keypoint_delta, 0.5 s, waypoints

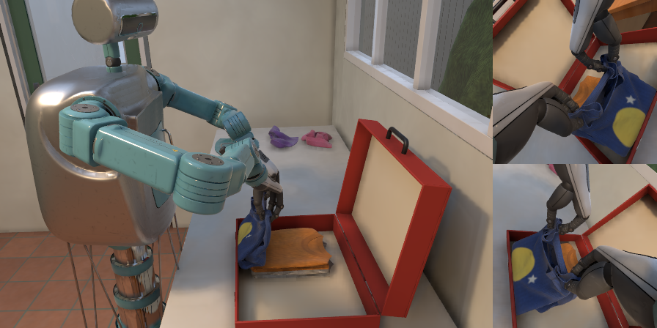R 28 558 972, -11 99 -8, 79 14 60, 1, tips 19 41 123, 21 58 125, 4 57 125. L 24 556 1106, -12 99 5, -93 -13 35, 2, tips 14 -41 123, 22 -58 125, 4 -58 125. Base. Camera 749, -2 38 92, 100 5 0

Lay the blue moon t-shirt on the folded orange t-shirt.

R620592509484494487476497481t499519492i499485494m500492497 L623593499480494507471497510t504480491i498516493m500508496 B500500500
